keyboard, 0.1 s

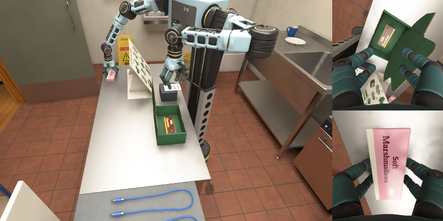R -419 817 1341, 0 100 0, 100 0 5, 52, tips 18 -33 131, 19 36 131, -19 36 131, -19 -33 131. L 45 491 751, 0 100 0, -81 0 -58, 46, tips 18 32 131, 19 -31 131, -19 -32 131, -19 31 131. Base. Camera 834, 2 66 75, 100 -2 0

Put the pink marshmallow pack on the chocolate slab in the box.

R> r16 x15
